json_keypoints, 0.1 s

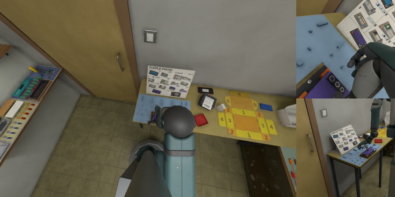R -39 484 49, -1 5 -100, -17 98 5, 39, tips 13 7 111, 16 77 108, 6 43 74. Base. Head 100 66. Camera -71 233 907, -7 40 -91, 98 18 0
{"arm": {"points": [-38.3, 477.9, 168.6, -34.4, 454.7, 47.4, -44.4, 512.4, 50.2], "thumb": [13.4, 6.8, 110.6], "index": [16.4, 77.3, 107.7], "middle": [6.4, 43.4, 73.8]}, "base": [0.0, 0.0, 0.000], "head": [1.752, 1.151]}

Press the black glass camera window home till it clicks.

{"arm": {"points": [-38.8, 453.3, 200.6, -34.6, 429.6, 80.0, -44.2, 482.0, 81.2], "thumb": [15.4, 13.8, 107.6], "index": [16.4, 77.8, 107.6], "middle": [6.4, 43.5, 73.5]}, "base": [0.1, 0.0, 0.000], "head": [1.749, 1.150]}
